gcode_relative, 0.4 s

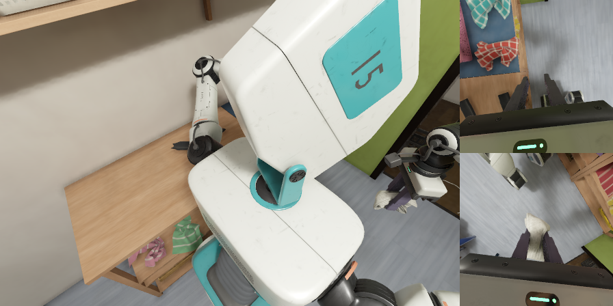R 399 -169 181, 0 0 -100, 76 64 0, 27. L 416 200 223, 26 0 -97, 0 -100 0, 40. Base. Camera -114 -136 773, 36 56 -75, 78 -62 -9

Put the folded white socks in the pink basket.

T1 G91 G1 X0.0 Y0.0 Z0.0 A0.0 B0.0 C0.0 S26.9
M100 (base) 8.6 0.0 0.0
